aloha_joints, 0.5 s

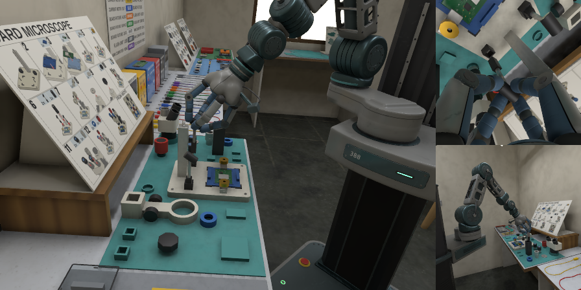R joints 116 -103 17 126 18 6 25, 394 -346 928, 41 -40 -82, 58 -57 58, 25, tips 0 -23 156, 17 0 157, 0 21 156, -15 0 157. Torso joints 595. Base. Camera 868 204 1215, -64 -63 -43, -72 69 7
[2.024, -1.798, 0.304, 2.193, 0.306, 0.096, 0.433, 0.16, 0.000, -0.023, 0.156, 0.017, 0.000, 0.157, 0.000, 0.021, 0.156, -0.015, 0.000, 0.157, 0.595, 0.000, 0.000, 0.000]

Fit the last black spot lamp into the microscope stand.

[2.024, -1.783, 0.337, 2.198, 0.285, 0.056, 0.430, 0.06, 0.000, -0.015, 0.153, 0.003, 0.000, 0.150, 0.000, 0.008, 0.150, -0.001, 0.000, 0.149, 0.595, 0.000, 0.000, 0.000]
